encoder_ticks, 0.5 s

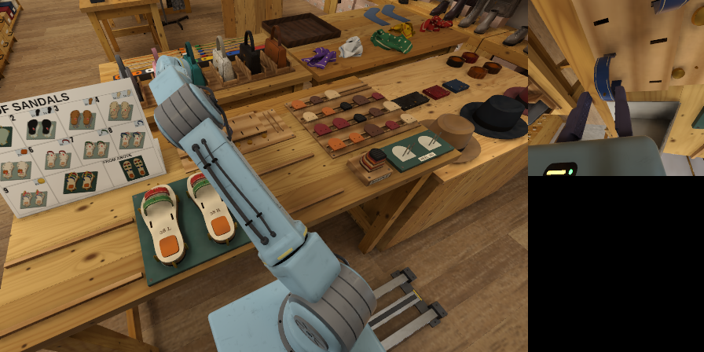R joints -21 59 -32 57 -130 -72 103, 758 90 78, 17 0 -98, -98 0 -17, 36. Torso joints 515. Base. Camera 9 151 626, 58 -28 -77, -43 -90 0
1810,2714,1683,2693,572,1223,3215,36,515,0,0,2048

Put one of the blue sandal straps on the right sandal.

1819,2736,1685,2662,577,1213,3225,36,515,0,0,2048
